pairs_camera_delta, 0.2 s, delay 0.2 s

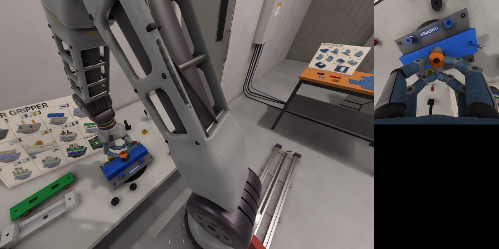R -286 113 567, 2 74 67, -89 32 -33, 27, tips 18 -21 147, 18 22 146, -18 7 141, -18 -6 142. Base. Camera 564, 0 -75 -66

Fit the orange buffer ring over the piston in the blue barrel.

position x=+0 y=+13 z=+12 rotation rx=+0.0 ry=+0.0 rz=+0.1 grip=-15 thumb thumb_x=+0 thumb_y=+12 thumb_z=-4 index index_x=+0 index_y=-18 index_z=-6 middle middle_x=+0 middle_y=-2 middle_z=-1 ring ring_x=+0 ring_y=+2 ring_z=-1 | base forward=+0 left=+0 turn_left=+0.0
